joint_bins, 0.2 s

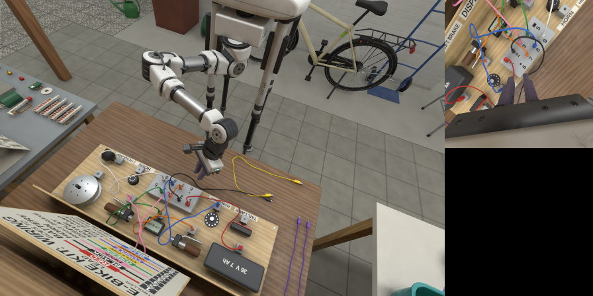R joints 38 103 -87 109 -97 95 -70, 748 94 992, 29 -23 -93, -63 -78 0, 19. Torso joints 641. Base. Camera 1041 255 1658, -54 -16 -83, -41 91 9

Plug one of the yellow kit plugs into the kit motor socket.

120 120 140 128 159 133 161 69 128 128 128 128
